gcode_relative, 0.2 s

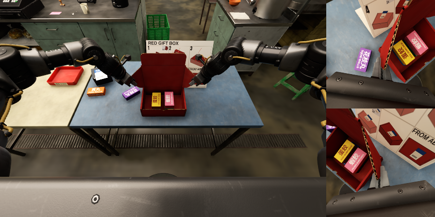R 652 -167 157, 33 34 -88, 74 -67 1, 2. L 649 166 156, 33 -34 -88, -74 -68 -1, 2. Base. Head 0 56. Camera 121 0 683, 56 0 -83, 0 -100 0

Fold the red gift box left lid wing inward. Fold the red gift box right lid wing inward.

T1 G91 G1 X-8.6 Y9.7 Z-0.1 A-0.2 B-0.6 C-11.6 S0.3
T2 G91 G1 X-8.7 Y-9.9 Z-0.1 A0.2 B-0.6 C11.7 S0.2
